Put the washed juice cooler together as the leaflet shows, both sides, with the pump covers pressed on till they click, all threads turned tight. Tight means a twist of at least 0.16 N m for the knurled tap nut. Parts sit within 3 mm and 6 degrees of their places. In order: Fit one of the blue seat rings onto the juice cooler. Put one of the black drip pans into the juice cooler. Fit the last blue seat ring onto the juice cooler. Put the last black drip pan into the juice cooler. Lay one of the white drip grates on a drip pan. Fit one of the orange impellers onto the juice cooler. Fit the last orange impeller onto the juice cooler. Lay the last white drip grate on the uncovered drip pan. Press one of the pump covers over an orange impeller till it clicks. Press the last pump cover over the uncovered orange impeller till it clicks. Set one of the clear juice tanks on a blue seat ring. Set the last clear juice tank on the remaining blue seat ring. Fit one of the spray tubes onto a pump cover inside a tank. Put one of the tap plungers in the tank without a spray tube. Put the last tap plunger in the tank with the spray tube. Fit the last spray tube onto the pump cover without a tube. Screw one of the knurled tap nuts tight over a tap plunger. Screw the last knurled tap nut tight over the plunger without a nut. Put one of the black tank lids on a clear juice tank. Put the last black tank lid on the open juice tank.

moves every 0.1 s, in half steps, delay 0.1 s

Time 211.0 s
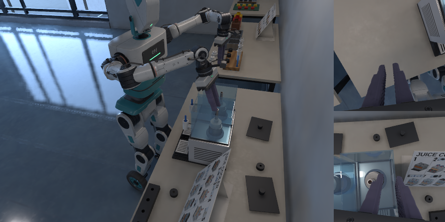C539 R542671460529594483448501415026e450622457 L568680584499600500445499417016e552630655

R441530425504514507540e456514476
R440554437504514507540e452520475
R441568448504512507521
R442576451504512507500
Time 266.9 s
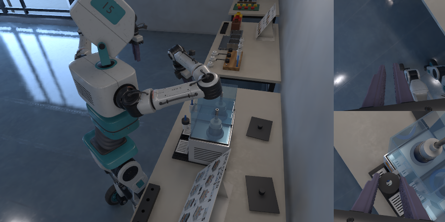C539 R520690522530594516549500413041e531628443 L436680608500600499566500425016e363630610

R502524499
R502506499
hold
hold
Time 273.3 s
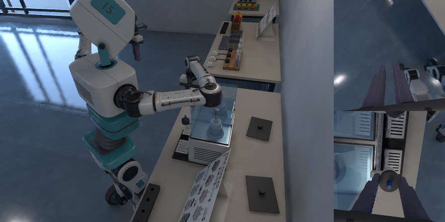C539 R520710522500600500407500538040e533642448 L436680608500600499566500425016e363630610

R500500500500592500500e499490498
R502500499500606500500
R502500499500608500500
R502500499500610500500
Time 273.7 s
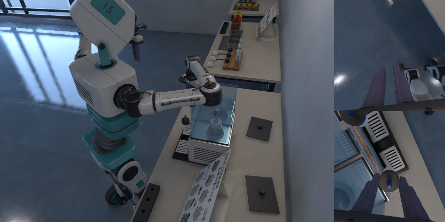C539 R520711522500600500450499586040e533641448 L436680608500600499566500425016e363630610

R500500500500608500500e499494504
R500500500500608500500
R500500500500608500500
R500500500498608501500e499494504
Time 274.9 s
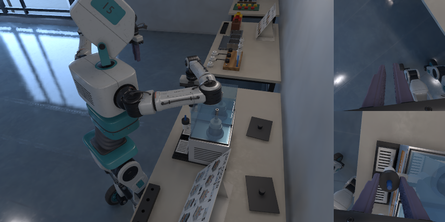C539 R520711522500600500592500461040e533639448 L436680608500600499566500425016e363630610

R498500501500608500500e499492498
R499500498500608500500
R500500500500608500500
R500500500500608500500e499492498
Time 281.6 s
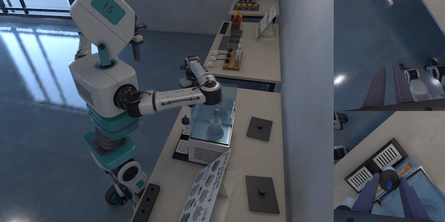C539 R520711522500600500595500532041e533640448 L436680608500600499566500425016e363630610

R500502500500608500500
R500502500500608500500
R500502500500610500500e499492498
R500502500500610500500
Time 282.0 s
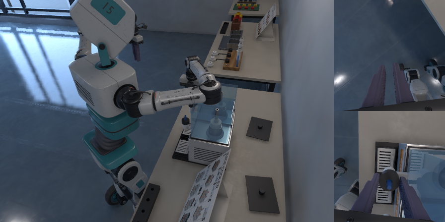C539 R520711522500600500587500451041e533639448 L436680608500600499566500425016e363630610

R500502500500608500500
R500502500500608500500
R499502498500608500500e499494498
R499502498500608500500
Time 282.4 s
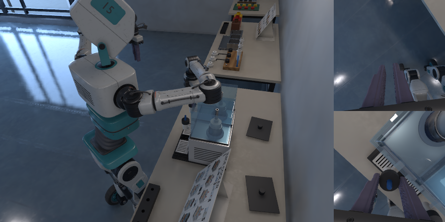C539 R520711522500600500522500403041e533638448 L436680608500600499566500425016e363630610

R500502500498608501500
R500502500498608501500
R500502500500608500500e499492502
R499502498500600500510
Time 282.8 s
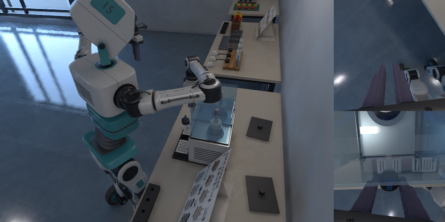C539 R520711522500600500443500418041e532637448 L436680608500600499566500425016e363630611

R499502498500562500506
R499502498500522500500
hold
hold
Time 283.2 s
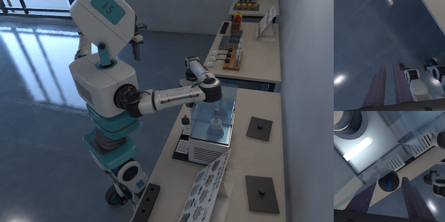C539 R520711522500600500411500454051e532636448 L436680608500600499566500425016e363630610

hold
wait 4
R501500502
hold
hold
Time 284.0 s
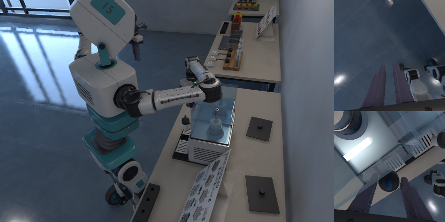C539 R520711522500600500411500454047e532636448 L436680608500600499566500425016e363630610

hold
R500498500500454500500
R500498500500408500500e500500500
R502500499500394500500
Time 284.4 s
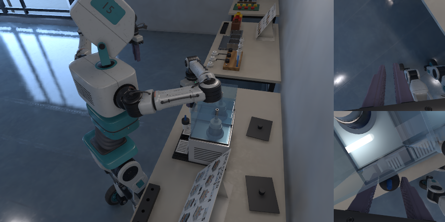C539 R520711522500600500425500434047e532637448 L436680608500600499566500425016e363630610

R500500500500392500500
R500500500500392500500
R500498500500392500500e500502500
R500500500500392500500
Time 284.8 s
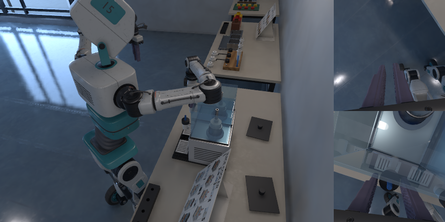C539 R520711522500600500498500400047e533638448 L436680608500600499566500425016e363630610

R500500500500390500500
R500500500500392500500e500500500
R500498500500392500500
R500498500499392498500
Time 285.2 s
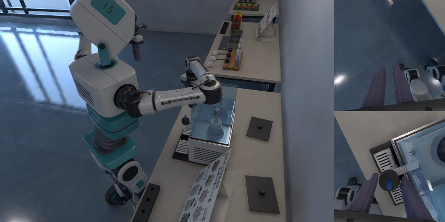C539 R520711522500600500573501431047e533639448 L436680608500600499566500425016e363630610

R500500500499392498500
R500500500500392500500e500500500
R500500500500392500500
R500498500500392500500
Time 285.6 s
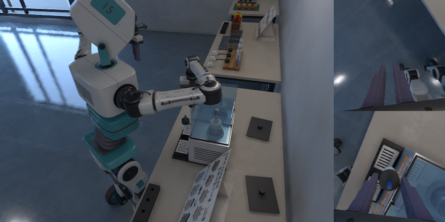C539 R520711522500600500600500508047e533639448 L436680608500600499566500425016e363630610

R500500500500392500500e500502500
R500500500500392500500
R500500500500392500500
R500500500500392500500e500500500
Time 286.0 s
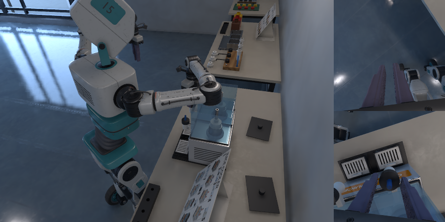C539 R520711522500600500561500579047e533640448 L436680608500600499566500425016e363630610

R500498500500392500500
R500498500502392499500
R500500500502392499500
R500500500500392500500e500500500
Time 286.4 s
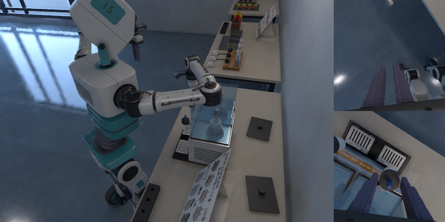C539 R520710522500600500483500599047e533641448 L436680608500600499566500425016e363630610

R500500500500400500489
R501500502500438500500
R500500500500478500500
R500500500
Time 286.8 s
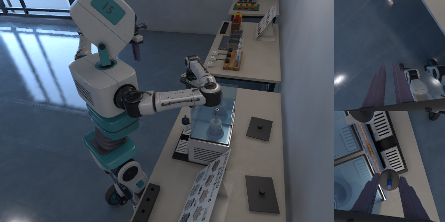C539 R520710522500600500431500572040e533642448 L436680608500600499566500425016e363630610

hold
hold
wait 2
R500500500500546500500
R500500500500594500500e500496500
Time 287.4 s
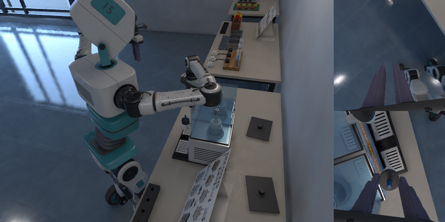C539 R520710522500600500434500575040e533642448 L436680608500600499566500425016e363630610

R500500500500608500500
R500500500500608500500e499492498
R500500500500608500500
R500500500500608500500
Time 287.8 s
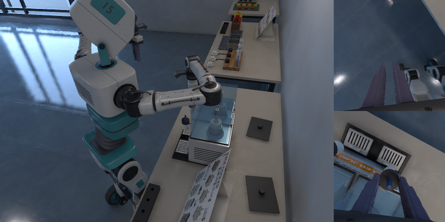C539 R520710522500600500510500599040e533641448 L436680608500600499566500425016e363630611

R500500500500608500500
R500500500500608500500e499494504
R500500500500608500500
R500500500500608500500
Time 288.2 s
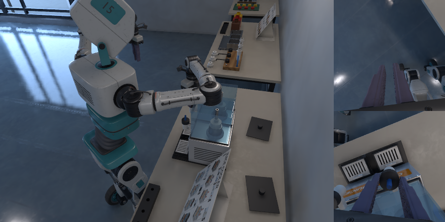C539 R520710522500600500580500559040e533640448 L436680608500600499566500425016e363630610

R500500500500610500500e499492502
R500500500498610501500
R500500500498608501500
R500500500500608500500
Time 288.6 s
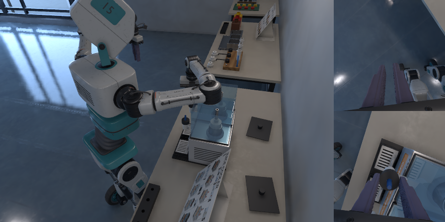C539 R520711522500600500598500480040e533639448 L436680608500600499566500425016e363630610

R500500500500608500500e499492498
R500500500500608500500
R500500500500608500500
R500500500500608500500e499494498
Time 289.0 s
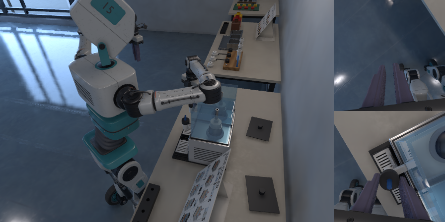C539 R520711522500600500551500414040e533638448 L436680608500600499566500425016e363630610

R500500500500610500500
R500500500500610500500
R500500500500608500500e499494498
R500500500500608500500
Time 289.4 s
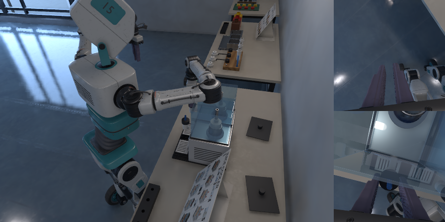C539 R520711522500600500471500404040e532638448 L436680608500600499566500425016e363630610

R500500500500608500500
R500500500500600500510e499492502
R500500500500562500506
R500500500500522500500
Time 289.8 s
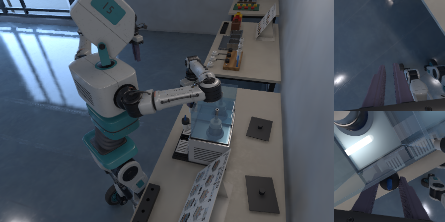C539 R520711522500600500413500451040e532636448 L436680608500600499566500425016e363630610

hold
hold
hold
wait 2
R500500500500454500500
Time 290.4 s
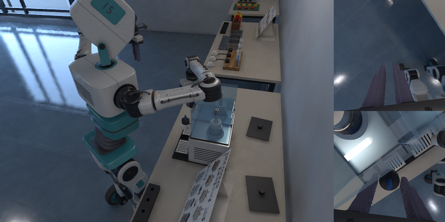C539 R520711522500600500411500454046e532636448 L436680608500600499566500425016e363630610

R500500500500410500500
R500500500500396500500e501504502
R500500500500394500500
R500500500500394500500
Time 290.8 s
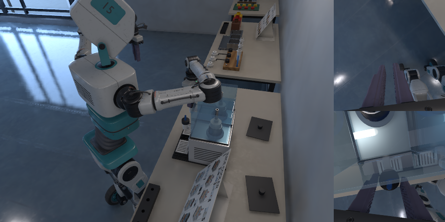C539 R520711522500600500447500415046e532637448 L436680608500600499566500425016e363630610

R502500499500394500500e500502500
R502500499500394500500
R500500500500394500500
R500500500499394498500
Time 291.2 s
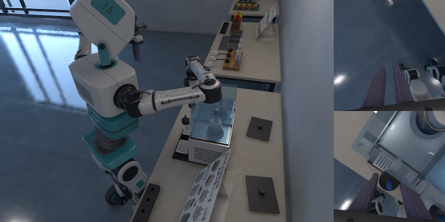C539 R520711522500600500526500403046e532638448 L436680608500600499566500425016e363630610

R500500500499394498500e500498500
R498500501500394500500
R500500500500396500500
R502500499500396500500
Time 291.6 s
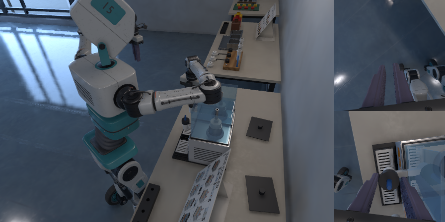C539 R520711522500600500588500453046e533639448 L436680608500600499566500425016e363630610

R500500500500394500500e500500500
R500500500500394500500
R498500501500394500500
R500500500499394498500e500500500
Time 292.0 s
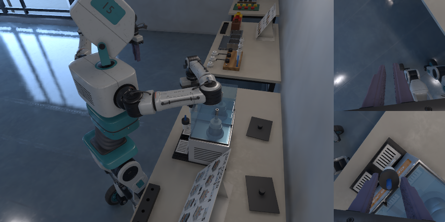C539 R520711522500600500595500531046e533640448 L436680608500600499566500425016e363630610

R500500500499394498500
R500498500500394500500
R500500500500394500500
R502500499500394500500e500500500
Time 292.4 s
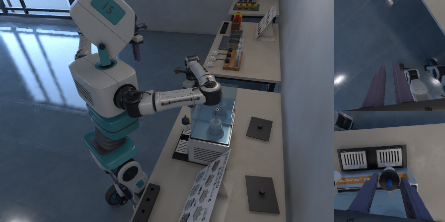C539 R520711522500600500542500591046e533641448 L436680608500600499566500425016e363630610

R500500500500394500500
R500500500500396500500
R500500500500404500490e500500500
R500500500500440500500
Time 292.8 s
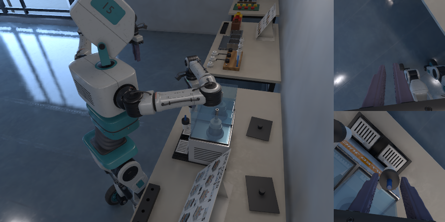C539 R520711522500600500463500593046e533642448 L436680608500600499566500425016e363630610

R500500500500478500500
hold
hold
hold
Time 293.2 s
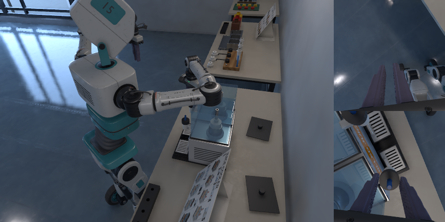C539 R520711522500600500439500579041e533641448 L436680608500600499566500425016e363630610

hold
hold
R500500500500542500500
R500500500500586500500
R500500500500598500500e500498500
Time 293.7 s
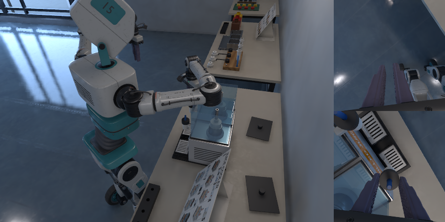C539 R520711522500600500459500591041e533641448 L436680608500600499566500425016e363630610

R500500500500598500500
R500500500500600500500e499492498
R500500500500600500500
R500500500500598500500
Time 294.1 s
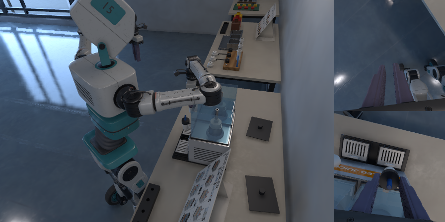C539 R520711522500600500533500594041e533640448 L436680608500600499566500425016e363630610

R500500500500598500500
R500500500500598500500e499492498
R500500500500600500500
R500500500499600498500
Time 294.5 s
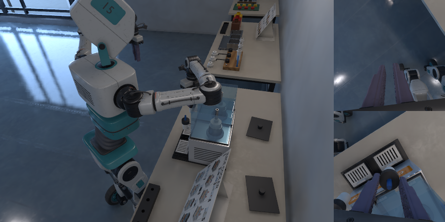C539 R520711522500600500589500546041e533640448 L436680608500600499566500425016e363630610

R500498500500598500500
R500498500500598500500e499492498
R500500500500600500500
R500498500500600500500
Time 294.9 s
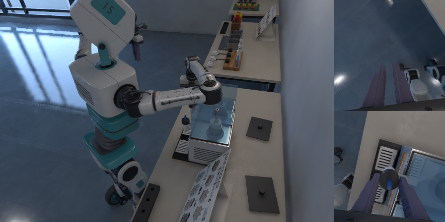C539 R520711522500600500596500472041e533639448 L436680608500600499566500425016e363630610

R500498500500598500500
R500498500500598500500e499490502
R500498500500600500500
R500498500500600500500
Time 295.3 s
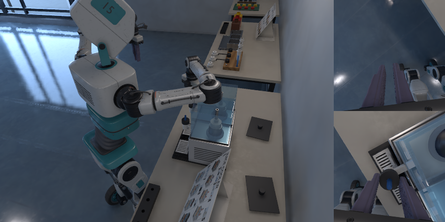C539 R520711522500600500550500413040e533638448 L436680608500600499566500425016e363630610

R500500500500600500500
R500500500500600500500
R499500498500594500500e499492502
R499500498498558501500
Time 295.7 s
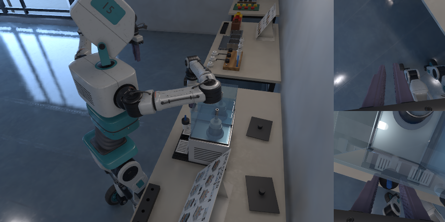C539 R520711522500600500478500402041e533638448 L436680608500600499566500425016e363630610

R500500500500520500500
hold
hold
R501500498500502500510
R501500498500502500507
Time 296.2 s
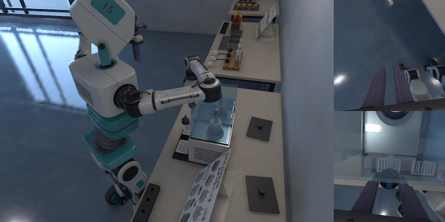C539 R520711522500600500462500407040e532637448 L436680608500600499566500425016e363630610

hold
R500500500
R498496501500500500506
R498480499
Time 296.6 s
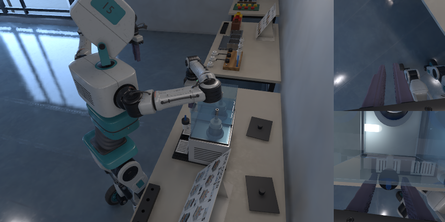C539 R520711522500600500461500408050e532637448 L436680608500600499566500425016e363630610

R497460495499502498500
R492434479499504496500
R487414466499506496500
R483404459499508496500e490456470
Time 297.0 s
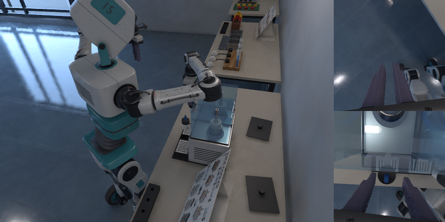C539 R519702520501600499460500408056e532633446 L436680608500600499566500425016e363630610

R486404454497508497500e487454468
R500408446495508497500
R517416438495508495500
R537436428497508495500
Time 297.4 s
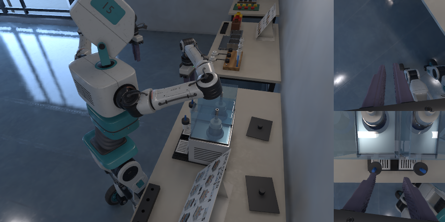C539 R517681509504600498454501411056e529624438 L436680608500600499566499425016e363630610

R556458421497508497500
R572480421495508497500
R581494425495508495500
R584502426495508495500e486516446
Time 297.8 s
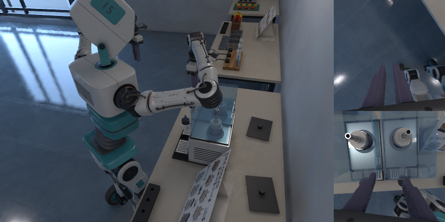C539 R528671493507600496449501414056e527625424 L436680608500600499566499425016e363630610

R584504426495508495500
R584504426497508495500
R586506425497508495500
R586508425496508493500
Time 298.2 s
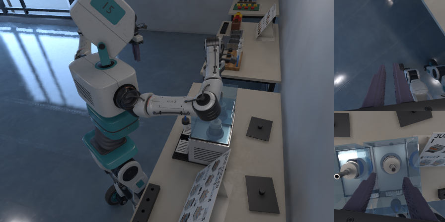C539 R547671476510599493444500417056e524630412 L436680608500600499566499425016e363630610

R584508426494508493500
R581514425495508495500
R576520422497508495500
R572530419496508493500
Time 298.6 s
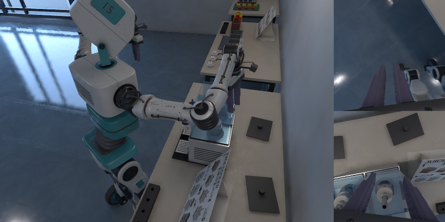C539 R565673460512599490439499421056e522634406 L436680608500600499566499425016e363630610

R565538419494508493500
R557548419494508493500
R549558419496508493500
R543568422497508495500
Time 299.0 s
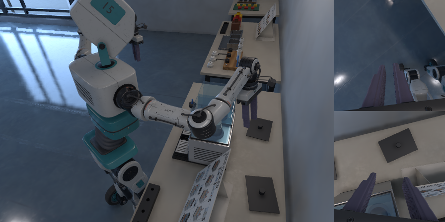C539 R579681442515598486434499425056e519639401 L436680608500600499566499425016e363630610

R537576428495508495500
R534586439495508495500
R530592451497508495500
R526598458497508495500
